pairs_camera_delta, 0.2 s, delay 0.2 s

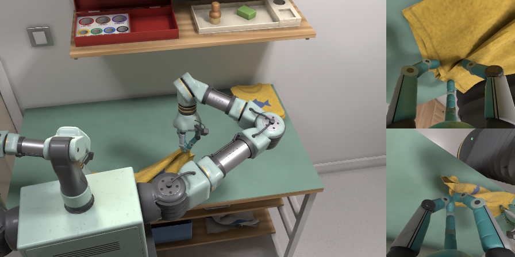R -21 63 1377, -2 81 59, -99 8 -14, 0, tips 0 -4 147, 10 7 147, -6 3 145. L -398 237 1434, 0 71 70, 99 -11 11, 50, tips 0 33 147, 29 -16 147, -29 -16 147. Base. Camera 1993, 1 -71 -70

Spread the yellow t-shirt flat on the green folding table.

R: position x=+0 y=+0 z=+0 grip=+33 thumb thumb_x=+0 thumb_y=+27 thumb_z=-20 index index_x=-32 index_y=-20 index_z=-27 middle middle_x=+27 middle_y=-15 middle_z=-23 | L: position x=+0 y=+5 z=+6 rotation rx=+0.0 ry=-0.1 rz=+0.1 grip=-1 thumb thumb_x=+0 thumb_y=-1 thumb_z=+0 index index_x=+0 index_y=+0 index_z=+0 middle middle_x=+0 middle_y=+0 middle_z=+0
